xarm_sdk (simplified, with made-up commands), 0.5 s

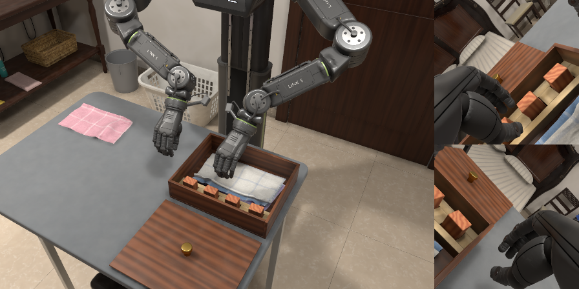R 557 91 107, 14 2 -99, 98 15 14, 19, tips 12 23 105, 17 55 105, 4 55 105, -11 56 102, -23 58 92. L 555 259 107, 14 -2 -99, -98 15 -14, 20, tips 12 -23 104, 18 -55 105, 3 -56 105, -10 -55 102, -23 -57 92. Base. Camera 1209 600 848, -66 -36 -66, -48 87 0
right.set_servo_cartesian([556.9, 91.4, 106.9, 171.9, -0.1, 98.9])
right.set_gripper_position(204)
right.move_thumb(12.5, 23.3, 104.5)
right.move_index(17.2, 55.4, 105.3)
right.move_middle(3.5, 55.2, 105.3)
right.move_ring(-10.8, 55.8, 102.2)
right.move_little(-22.9, 57.6, 92.0)
left.set_servo_cartesian([555.5, 258.6, 106.7, -171.8, -0.1, -98.7])
left.set_gripper_position(211)
left.move_thumb(12.5, -23.1, 104.1)
left.move_index(17.7, -55.5, 105.1)
left.move_middle(3.5, -55.8, 104.9)
left.move_ring(-10.2, -55.3, 102.3)
left.move_little(-23.5, -57.1, 91.9)
base.move(0.0, 0.0, 0.0)

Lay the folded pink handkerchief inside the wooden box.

right.set_servo_cartesian([556.7, 92.0, 106.9, 172.0, -0.1, 99.0])
right.set_gripper_position(203)
right.move_thumb(12.7, 22.6, 104.3)
right.move_index(17.2, 55.3, 105.4)
right.move_middle(3.3, 55.7, 105.3)
right.move_ring(-10.8, 55.9, 102.2)
right.move_little(-23.2, 57.4, 92.0)
left.set_servo_cartesian([555.2, 259.2, 107.0, -171.8, -0.2, -98.6])
left.set_gripper_position(214)
left.move_index(17.4, -55.7, 105.0)
left.move_middle(3.3, -56.7, 105.0)
left.move_ring(-10.1, -55.5, 102.3)
left.move_little(-23.5, -57.1, 92.0)
base.move(-0.8, -128.2, -0.1)
